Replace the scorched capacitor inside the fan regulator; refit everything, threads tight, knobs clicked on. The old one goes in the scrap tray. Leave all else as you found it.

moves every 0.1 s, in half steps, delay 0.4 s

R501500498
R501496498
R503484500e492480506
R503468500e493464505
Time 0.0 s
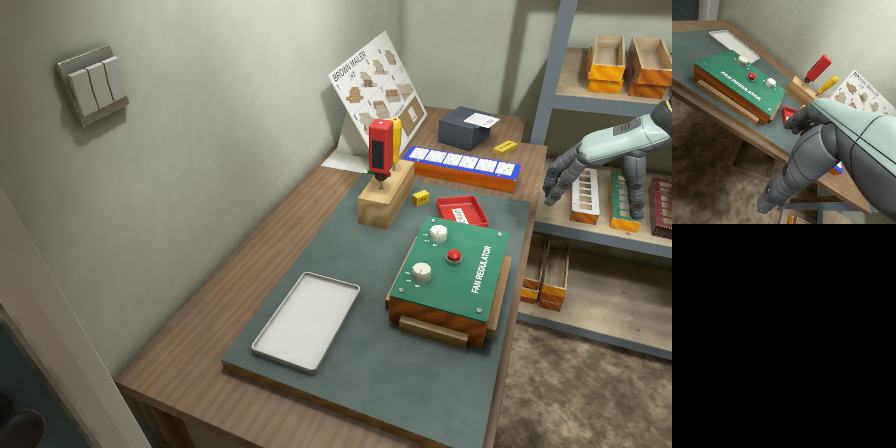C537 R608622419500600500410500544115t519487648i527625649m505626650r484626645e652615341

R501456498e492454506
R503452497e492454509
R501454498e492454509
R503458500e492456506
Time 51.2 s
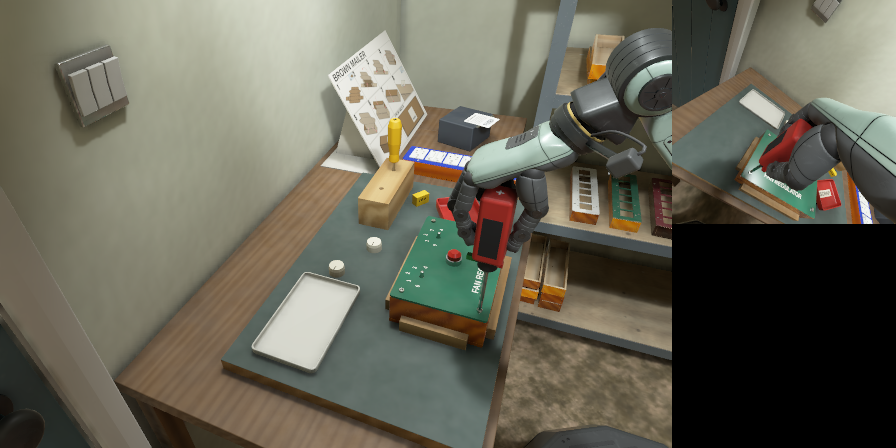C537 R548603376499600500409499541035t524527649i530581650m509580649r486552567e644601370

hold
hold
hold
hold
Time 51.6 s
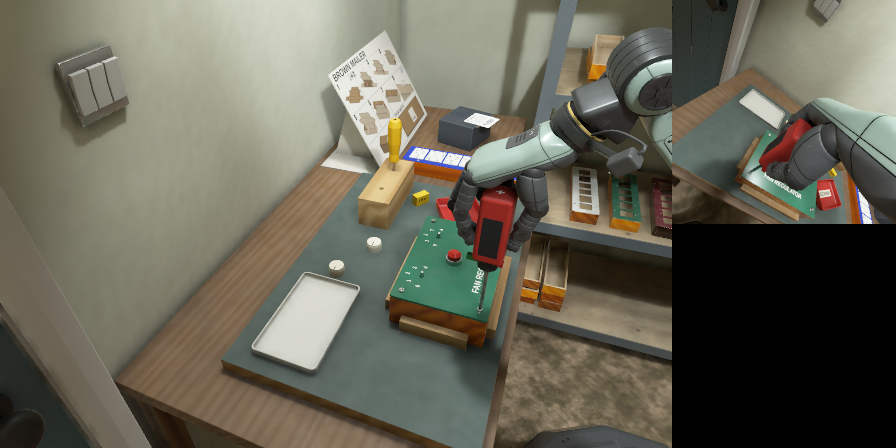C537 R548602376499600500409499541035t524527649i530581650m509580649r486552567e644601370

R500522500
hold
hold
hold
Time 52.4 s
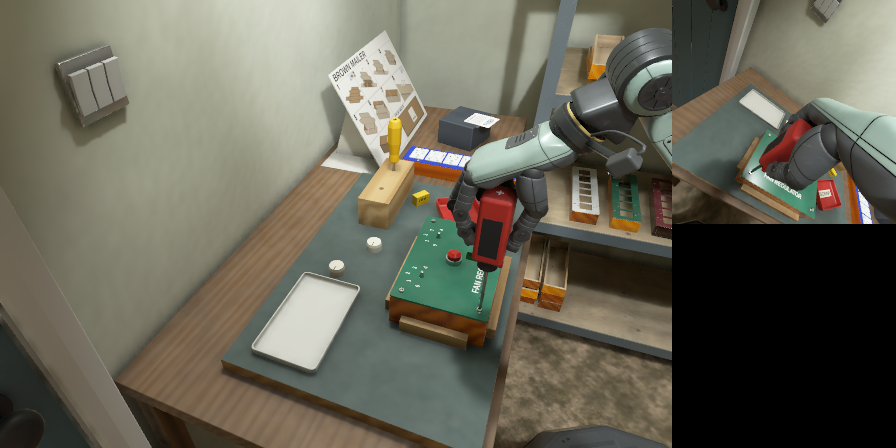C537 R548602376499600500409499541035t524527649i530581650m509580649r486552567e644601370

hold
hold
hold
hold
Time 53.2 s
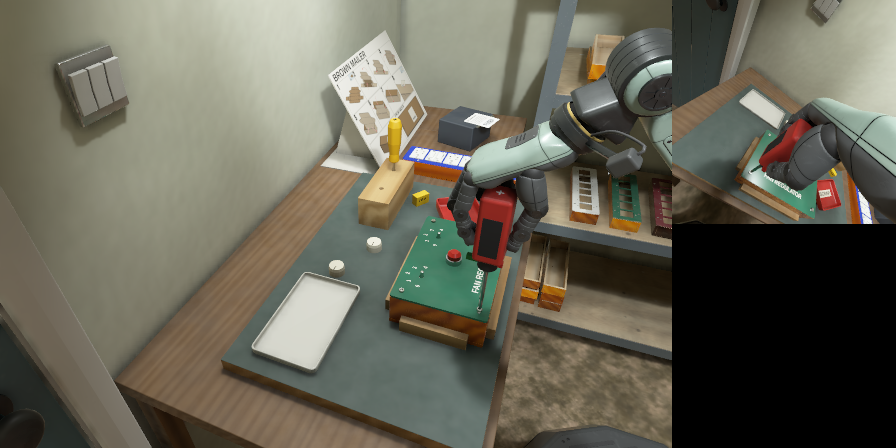C537 R548602376499600500409499541035t524527649i530581650m509580649r486552567e644601370

hold
hold
hold
R502510501
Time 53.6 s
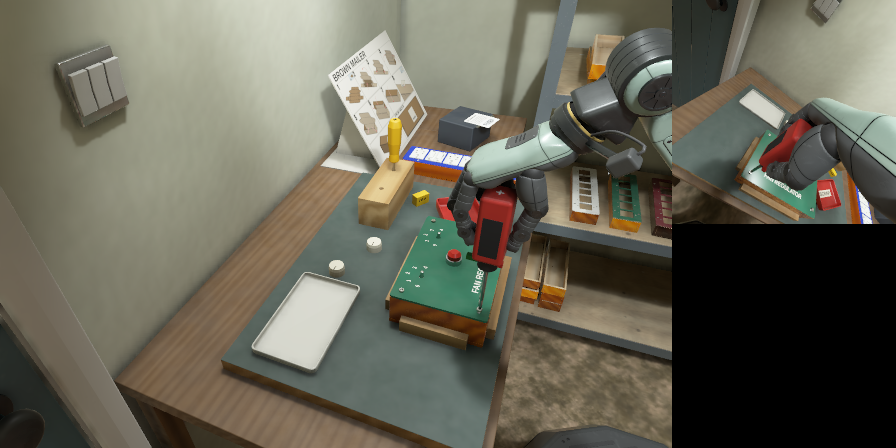C537 R548602376499600500409499541035t524527649i530581650m509580649r486552567e644601370

R502500501
R500492500
R500486500
R501482498
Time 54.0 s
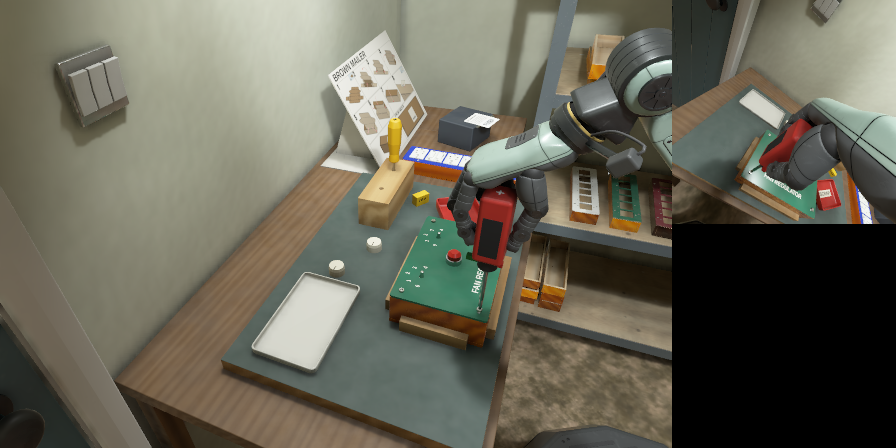C537 R548602376499600500409500541035t524527649i530581650m509580649r486552567e644601370

R496484502
R471490512
R444496523
R423502532
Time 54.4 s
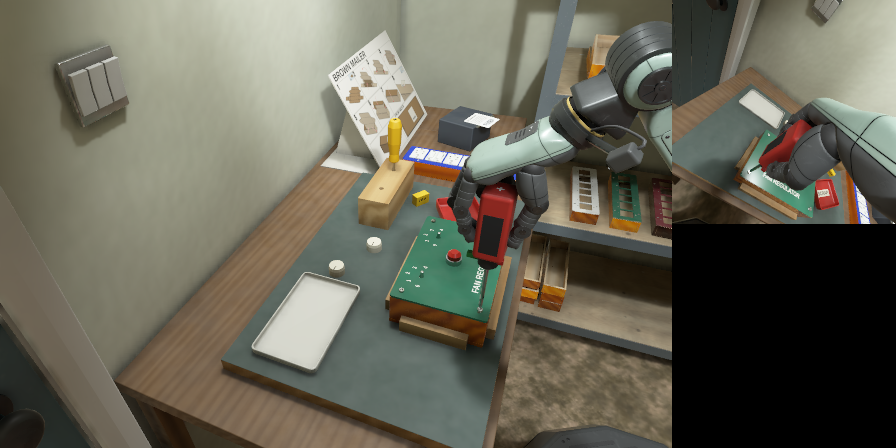C537 R548601377500600500409500541035t524527649i530581650m509580649r486552567e642601370

R416506534
R430504530
R448500521
R473500511
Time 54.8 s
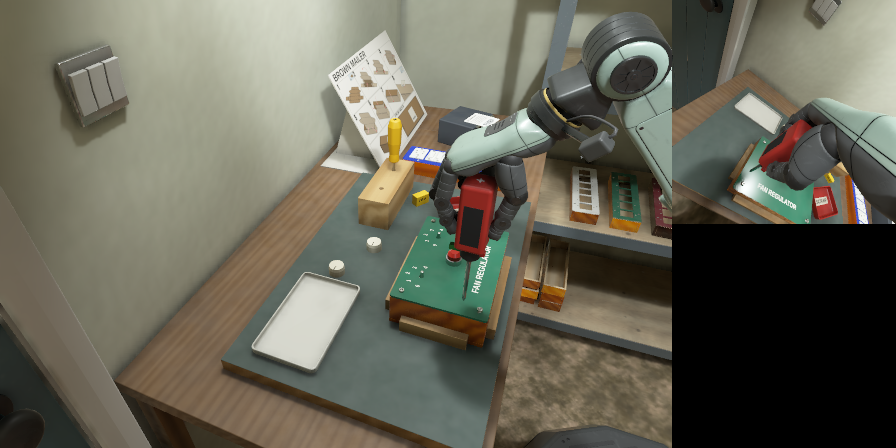C537 R540599380500600500409500541035t524527649i530581650m509580649r486552567e635600371

hold
R503498500
hold
hold
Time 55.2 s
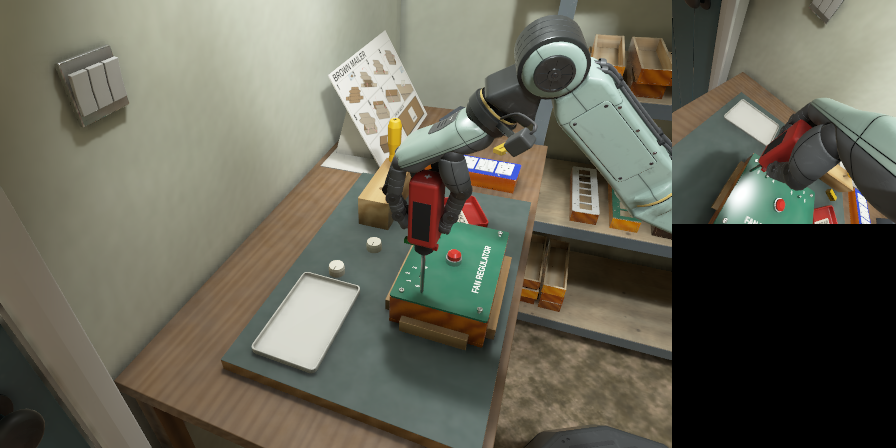C537 R526600386501600500409501541035t524527649i530581650m509580649r486552567e622597373

hold
R476500516500502500500
R456500531
R466502524
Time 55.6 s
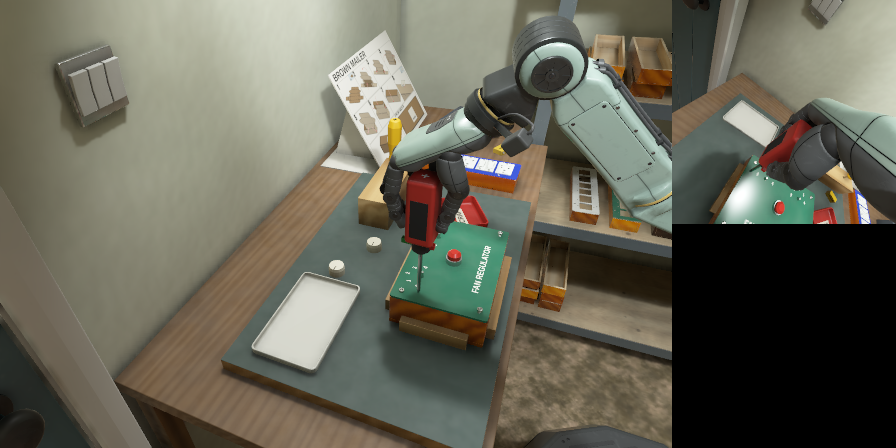C537 R526600386500600500409500541035t524527649i530581650m509580649r486552567e622597373

R489506507
R501506498
R504504498
R503504500
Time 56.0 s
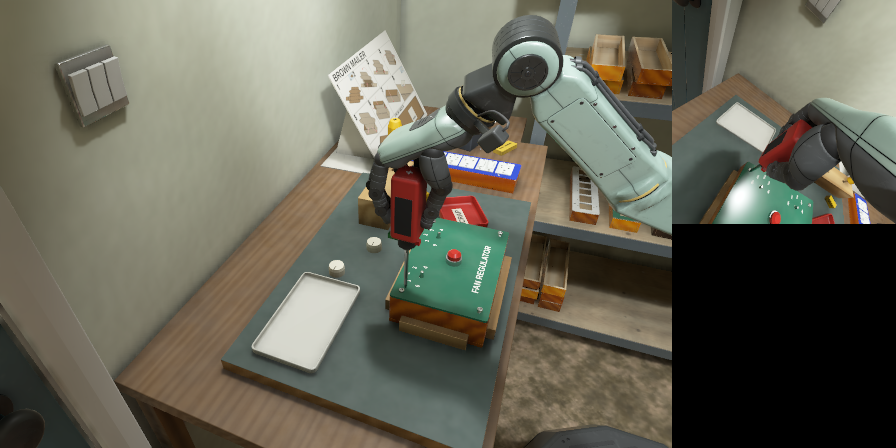C537 R520601390500600500409500542035t524527649i530581650m509580649r486552567e618596374

R500506500
hold
hold
R502506501
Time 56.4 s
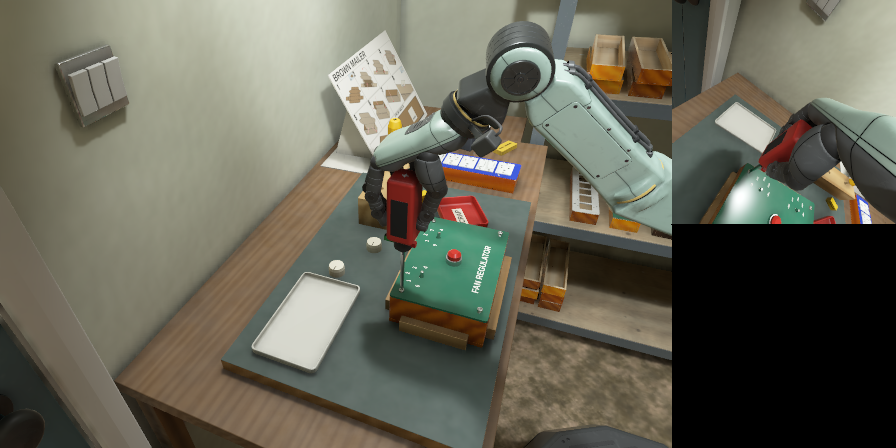C537 R520603390500600500409500542035t524527649i530581650m509580649r486552567e618595374

R502512501
R500516500
R500518500
hold
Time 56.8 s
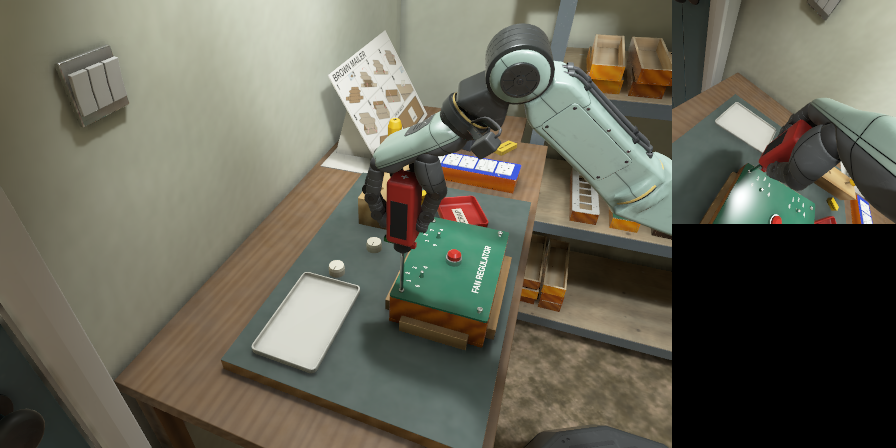C537 R519603390500600500409500542035t524527649i530581650m509580649r486552567e618596374

R500518500501500498500
hold
hold
hold
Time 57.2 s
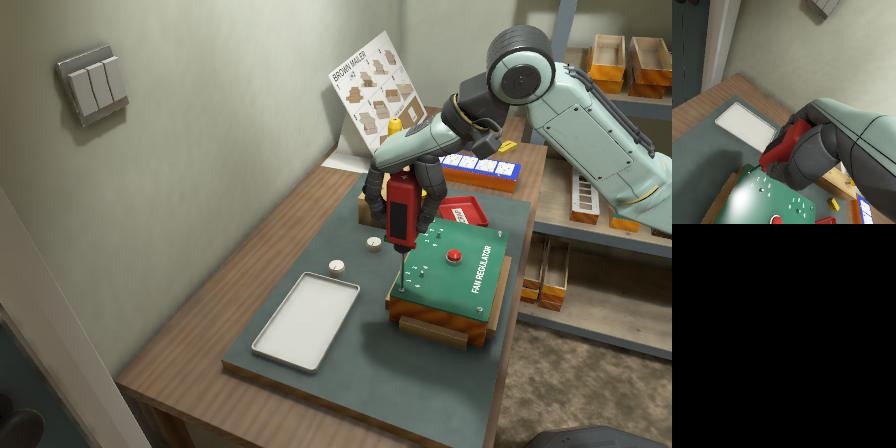C537 R519603390499600500409500542035t524527649i530581650m509580649r486552567e619596374

hold
hold
hold
hold
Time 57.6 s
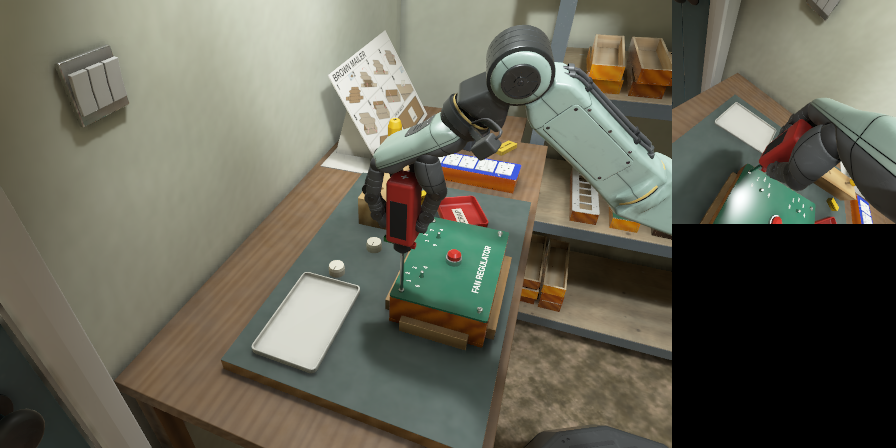C537 R519603390500600500409500542035t524527649i530581650m509580649r486552567e618596374

R502520501
hold
hold
hold
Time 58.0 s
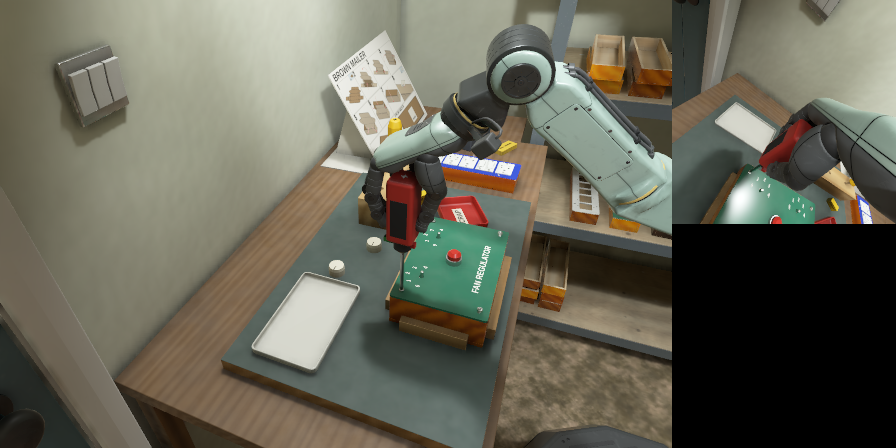C537 R519603390500600500409500542035t524527649i530581650m509580649r486552567e618596374

hold
hold
hold
hold
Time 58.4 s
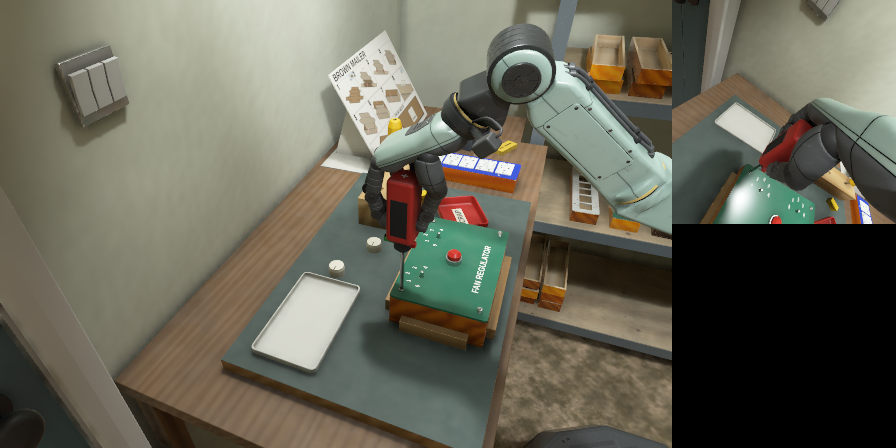C537 R519603390499600500409499542035t524527649i530581650m509580649r486552567e618596374

hold
hold
hold
hold
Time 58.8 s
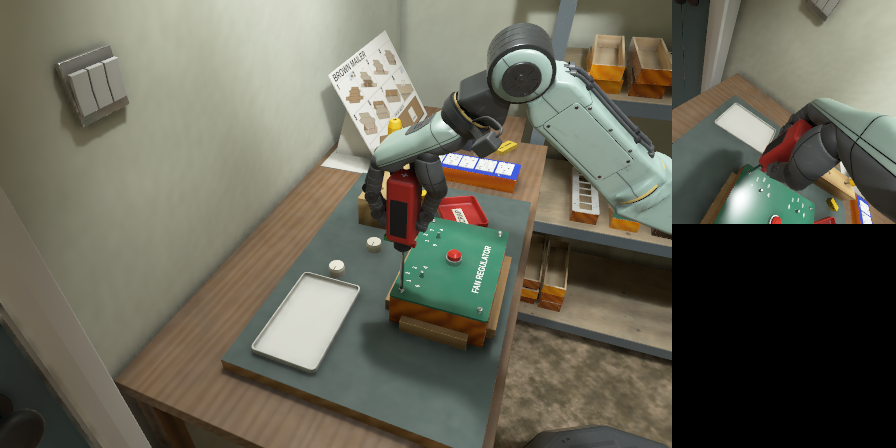C537 R519603390499600500409499542035t524527649i530581650m509580649r486552567e618596374

hold
hold
hold
R500522500
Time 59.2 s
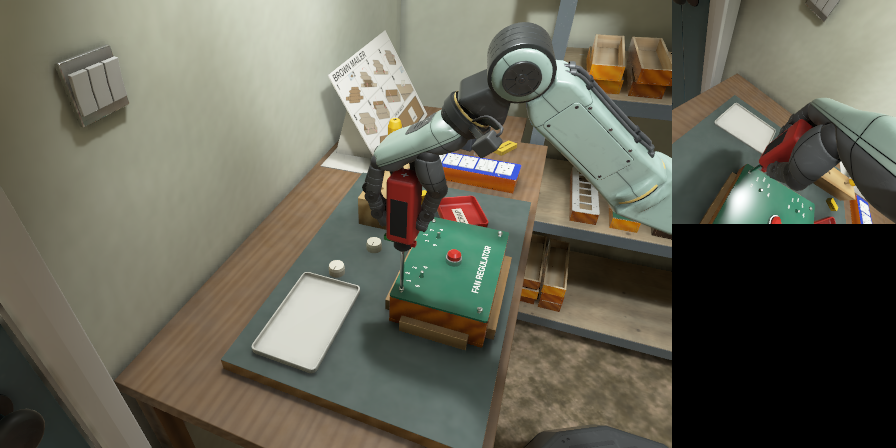C537 R519602390499600500409499542035t524527649i530581650m509580649r486552567e618596374

hold
hold
hold
hold
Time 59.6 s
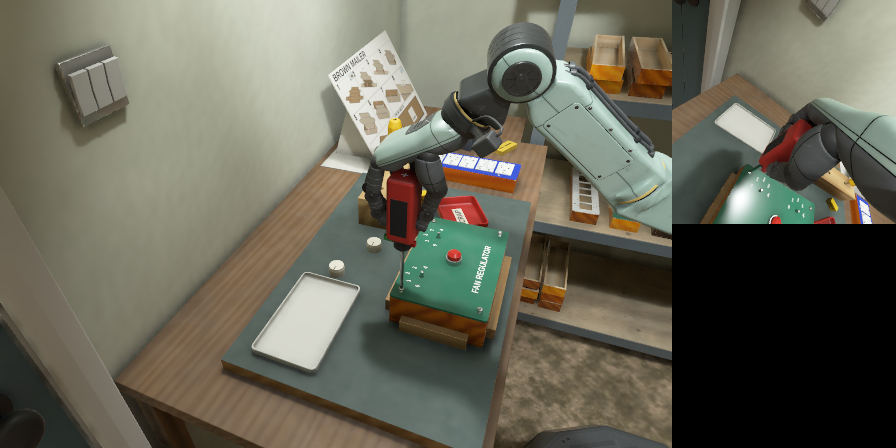C537 R519602390499600500409499542035t524527649i530581650m509580649r486552567e618596374

hold
hold
hold
hold
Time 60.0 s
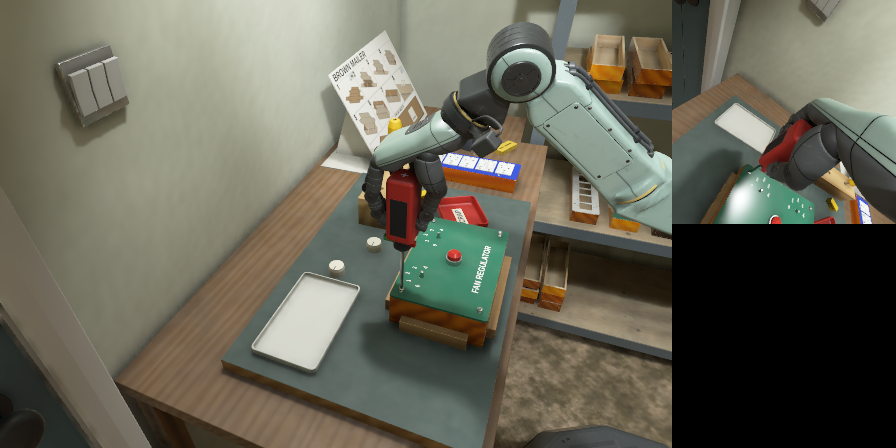C537 R519602390499600500409499542035t524527649i530581650m509580649r486552567e618596374

hold
hold
hold
hold
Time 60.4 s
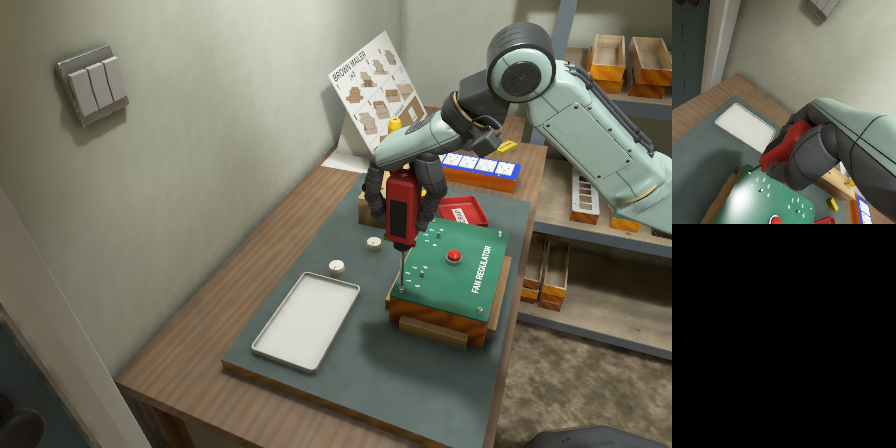C537 R519602390499600500409499542035t524527649i530581650m509580649r486552567e618596374

hold
hold
hold
hold
